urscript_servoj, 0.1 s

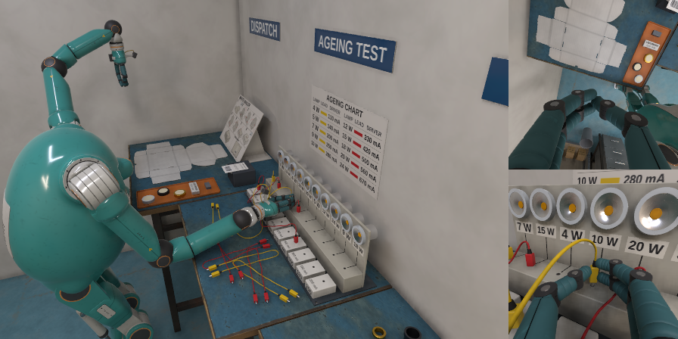R joints 34 4 15 82 41 -16 40, 700 -262 91, 100 8 -1, 8 -98 17, 5, tips 0 -11 145, 12 11 146, -12 12 146. L joints 21 131 8 75 -52 112 -91, 330 511 467, 0 0 -100, 0 -100 0, 0, tips 0 6 145, 12 -3 146, -12 -3 146. Torso joints 461. Base. Camera -40 -1202 824, 47 76 -45, 84 -54 -3
servoj([0.5965, 0.0771, 0.2573, 1.4297, 0.7155, -0.2718, 0.7007]) # right
rq_move(244) # right
set_thumb([0.000, -0.011, 0.145]) # right
set_index([0.012, 0.011, 0.146]) # right
set_middle([-0.012, 0.012, 0.146]) # right
servoj([0.3749, 2.2885, 0.1312, 1.3018, -0.9104, 1.9589, -1.5893]) # left
rq_move(255) # left
set_thumb([0.000, 0.006, 0.145]) # left
set_index([0.012, -0.003, 0.146]) # left
set_middle([-0.012, -0.003, 0.146]) # left
set_torso([0.461])
set_base([0.000, 0.000, 0.0000])

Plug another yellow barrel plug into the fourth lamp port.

servoj([0.5959, 0.0772, 0.2573, 1.4298, 0.7160, -0.2728, 0.7011]) # right
rq_move(255) # right
set_thumb([0.000, -0.002, 0.140]) # right
set_index([0.012, 0.005, 0.143]) # right
set_middle([-0.012, 0.003, 0.143]) # right
rq_move(254) # left
set_thumb([0.000, 0.004, 0.144]) # left
set_index([0.012, -0.002, 0.146]) # left
set_middle([-0.012, -0.002, 0.146]) # left
